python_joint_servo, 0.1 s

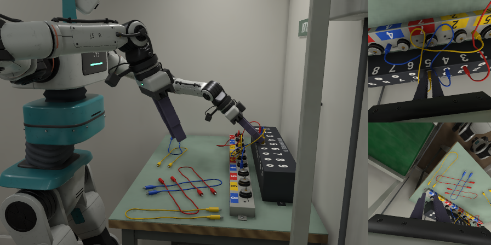R joints 114 71 -104 128 90 -70 29, 436 -236 1032, 38 20 -90, -48 87 0, 26. L joints 60 39 -68 87 31 -59 53, 686 229 900, 72 0 -69, 0 100 0, 11. Torso joints 378. Base. Camera 551 -1053 1251, -12 97 -22, 99 12 1
right.servo_j([1.997, 1.239, -1.813, 2.239, 1.566, -1.228, 0.514])
right.gripper.move(0.026)
left.servo_j([1.043, 0.684, -1.189, 1.524, 0.550, -1.024, 0.932])
left.gripper.move(0.011)
torso.move(0.378)
base.move(0.000, 0.000, 0.000)

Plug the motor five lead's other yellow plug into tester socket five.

right.servo_j([1.999, 1.237, -1.811, 2.236, 1.569, -1.231, 0.513])
left.servo_j([1.051, 0.676, -1.189, 1.512, 0.582, -1.044, 0.912])
left.gripper.move(0.000)
torso.move(0.377)
